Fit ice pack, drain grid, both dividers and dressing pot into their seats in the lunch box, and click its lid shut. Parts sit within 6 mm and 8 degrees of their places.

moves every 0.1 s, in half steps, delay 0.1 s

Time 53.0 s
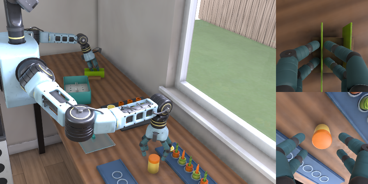C528 R530691485499600500596501473060t519462631i519538631m481538631r481462631e464635447 L442703706537593505515500401005t518510631i519489631m481489631r481511631e356640665

Lt500495500i500505500m500505500r500495500
Lt500496499i500506498m500506498r500495498
L497490499t500489494i500517491m500517491r500483491
L497474499t500482489i500527482m500527482r500473483
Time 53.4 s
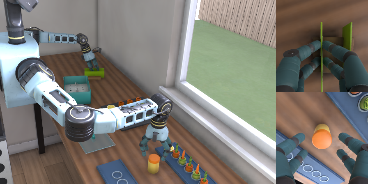C528 R530691485499600500596501473060t519462631i519538631m481538631r481462631e464635447 L442703706537593505515500401000t518507632i519491632m481492632r481508632e356640665

L496450493498496501500t500481488i500530480m500529480r500471481
L494428483496488502500i500529481r500472481
L491420473496478504500m500528481
L489424465495468507500i500528481
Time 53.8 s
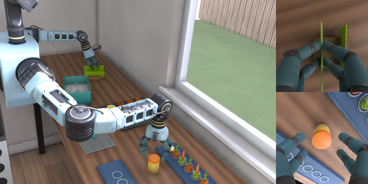C528 R530691485499600500596501473060t519462631i519538631m481538631r481462631e464635447 L442696705536593506517499401000t518506630i519493631m481494631r481506631e354638666

L488436462496460509500
L488448457494456510500
L486458453495454507500
L484466450495454507500
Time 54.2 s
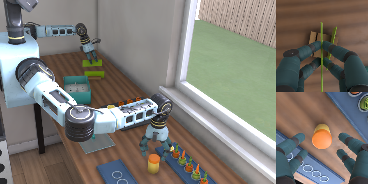C528 R530691485499600500596501473060t519462631i519538631m481538631r481462631e464635447 L440685699531595510537498407000t518506630i519493631m481494631r481506631e351634666

L484472445495454507500
L483476444496454506500
L482480442496454506500
L481484440498454505500
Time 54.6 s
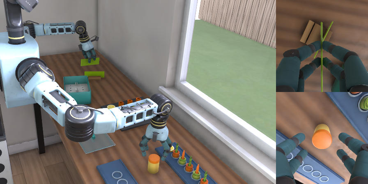C528 R530691485499600500596501473060t519462631i519538631m481538631r481462631e464635447 L437680691524596515561498421000t518506630i519493631m481494631r481506631e349632666

L481488440498452505500
L481492440500452504500
L481496440502452504500
L480498438502454504500
